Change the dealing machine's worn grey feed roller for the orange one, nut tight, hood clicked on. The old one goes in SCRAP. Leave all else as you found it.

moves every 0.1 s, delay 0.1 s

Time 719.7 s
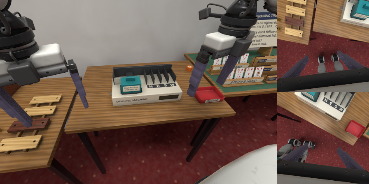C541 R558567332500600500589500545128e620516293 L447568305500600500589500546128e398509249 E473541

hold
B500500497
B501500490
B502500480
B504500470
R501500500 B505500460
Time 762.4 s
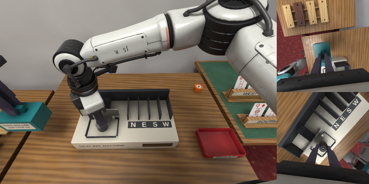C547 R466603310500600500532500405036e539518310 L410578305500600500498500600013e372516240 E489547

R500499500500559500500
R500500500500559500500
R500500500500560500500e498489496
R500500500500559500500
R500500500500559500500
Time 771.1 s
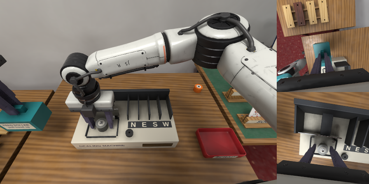C547 R466611310500600500600500501060e539528312 L410578305500600500498500600013e372516240 E489547

R500500500
hold
hold
hold
R500500500500500500490
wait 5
R500489500
R500477500
R501469500
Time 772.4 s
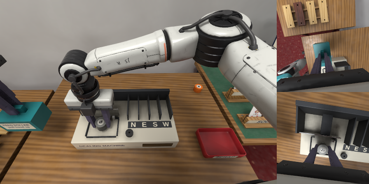C547 R466606310500600500600500501042e540525311 L410578305500600500498500600013e372516240 E489547

R502466500
R511474499
R522485498
R534494497e533490504
R543500497500500500500
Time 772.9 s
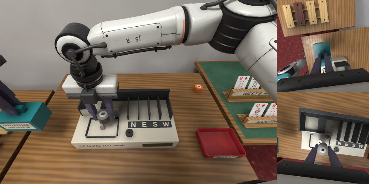C547 R475595309500600500600500501042e550518312 L410578305500600500498500600013e372516240 E489547

R549503496
R552503496
R552503496
R552504496
R552507496e549502489
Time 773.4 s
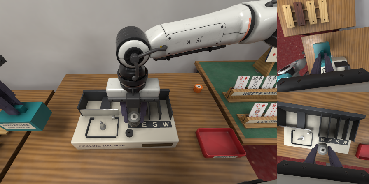C547 R503596307499600500600501502042e578518311 L410578305500600500498500600013e372516240 E489547

R552509496e549503485
R551510497e549508482
R551511497e548510478
R551512496e547510473
R551512496e546511468
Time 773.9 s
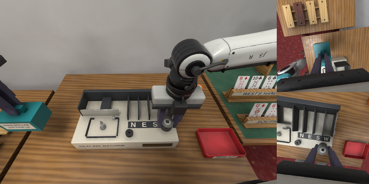C547 R532602305499600500600501502042e606522300 L410578305500600500498500600013e372516240 E489547

R551511496
R551511496
R551512496
R551512496
R551512496
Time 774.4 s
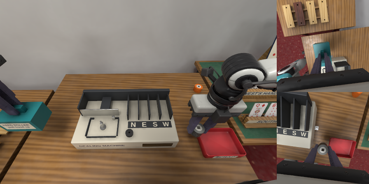C547 R557608303499600500600501502042e626529281 L410578305500600500498500600013e372516240 E489547

R550512496
R545510497
R538509498
R525511499
R513513499
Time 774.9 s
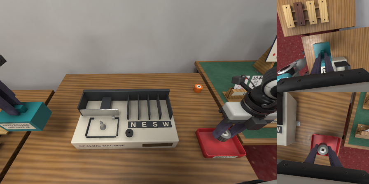C547 R581614301499600500600501501042e637537254 L410578305500600500498500600013e372516240 E489547

R505509500
hold
hold
R500499500
R500501500
R500509500
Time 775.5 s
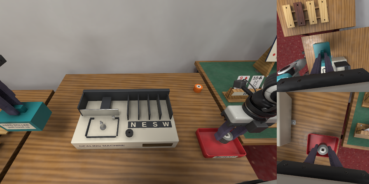C547 R583617301500600500600500502042e638538251 L410578305500600500498500600013e372516240 E489547

R500518500
R500521500
R500520500
R500515500
R500509500500500500514
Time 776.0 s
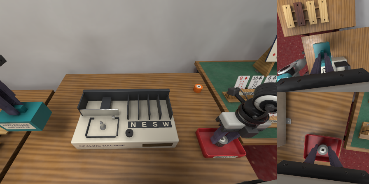C547 R583627301500600500600500502042e637538254 L410578305500600500498500600013e372516240 E489547

R500504500
hold
hold
hold
hold
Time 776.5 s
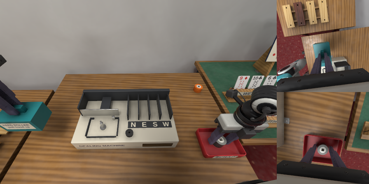C547 R583628301500600500600500502056e637538255 L410578305500600500498500600013e372516240 E489547

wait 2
R500487500
R500475501
R500473505500503500500
R500478511500507500508
R501488523500513500500
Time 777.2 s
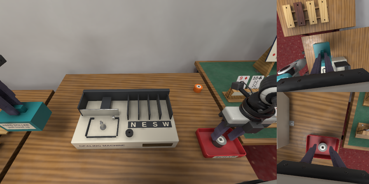C547 R583619303500600500600500498056e638537253 L410578305500600500498500600013e372516240 E489547

R502496534500519500500
R502500543500525500500
R502501549500528500500e487489537 Le500500500
R503501551500529500500
R503499552501530500500
